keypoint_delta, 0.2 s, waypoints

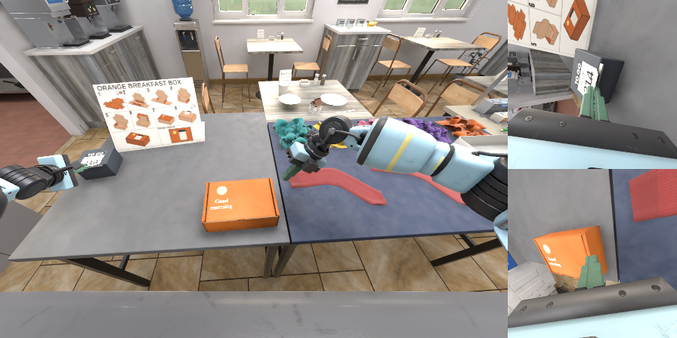R 109 439 362, -50 86 -5, 86 50 9, 0. L -646 472 436, -18 58 80, 12 82 -56, 0. Base. Head 0 48. Camera 568, 0 74 67, 100 0 0

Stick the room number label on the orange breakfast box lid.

R500500500 L500489502500502500500502500 B500500500 E501500
